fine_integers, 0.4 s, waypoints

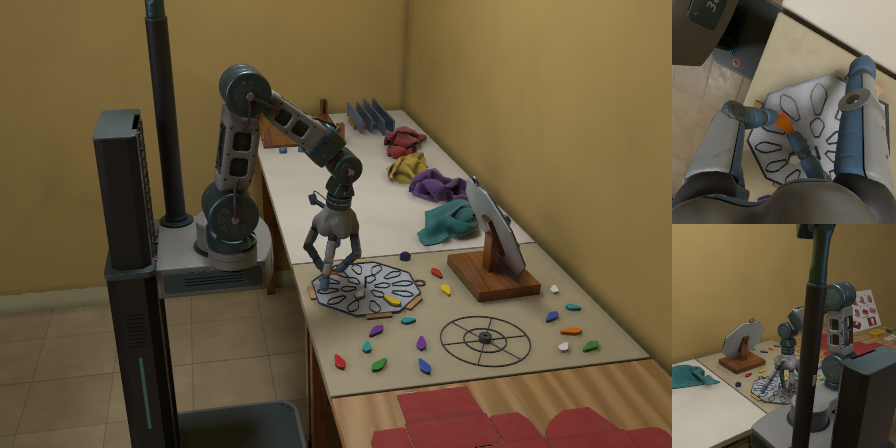R 304 -113 59, -11 5 -99, 94 -31 -12, 29, tips 0 -24 156, 109 0 150, 0 24 156, -108 0 151. Base. Camera 22 -1645 884, 17 89 -42, 98 -19 0
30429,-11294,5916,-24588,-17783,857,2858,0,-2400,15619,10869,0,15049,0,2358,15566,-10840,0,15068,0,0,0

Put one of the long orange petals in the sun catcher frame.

30482,-9539,3843,-25542,-16025,965,1399,0,-2021,15480,10898,0,15024,0,1742,15325,-10872,0,15040,0,0,-2
